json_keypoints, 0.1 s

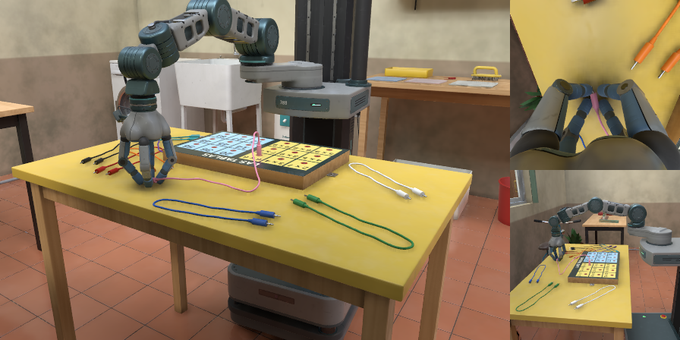R 720 -120 19, 1 0 -100, -57 82 -1, 23, tips 0 -20 157, 19 0 158, 0 22 158, -20 0 158. Base. Camera 1471 548 349, -85 -44 -31, -46 89 -1
{"arm": {"points": [718.7, -119.9, 138.6, 731.8, -137.8, 18.7, 707.4, -102.4, 18.5], "thumb": [0.0, -19.6, 157.3], "index": [19.1, 0.0, 157.6], "middle": [0.0, 22.4, 158.1], "ring": [-19.8, 0.0, 158.4]}, "base": [0.0, 0.0, 0.000]}

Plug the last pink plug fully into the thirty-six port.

{"arm": {"points": [718.8, -120.1, 140.0, 726.2, -129.8, 20.0, 712.9, -110.6, 19.9], "thumb": [0.0, -10.4, 153.3], "index": [7.7, 0.0, 151.0], "middle": [0.0, 7.3, 151.0], "ring": [-6.5, 0.0, 150.9]}}
